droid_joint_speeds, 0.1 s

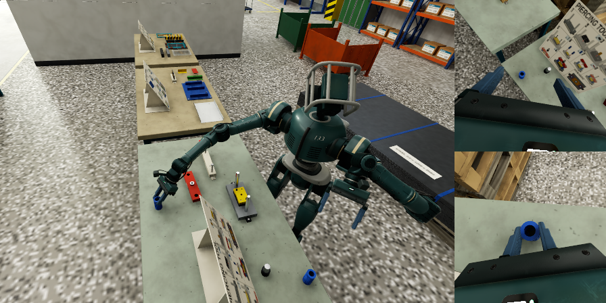R joints 74 33 -78 41 -117 45 25, 739 -390 61, 63 -11 -77, -18 -98 0, 33. L joints 92 67 -55 127 -107 102 61, 442 303 343, 66 12 -75, 18 -98 0, 104. Torso joints 419. Base. Camera 1081 326 1024, -58 -49 -65, -69 73 6

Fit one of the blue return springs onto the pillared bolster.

[0.13, 0.35, -0.04, 0.72, -0.13, 0.28, 0.29, 1.00, 0.01, 0.02, 0.01, 0.02, 0.01, 0.00, 0.01, 0.06, 0.001, 0.000, 0.000, 0.00]
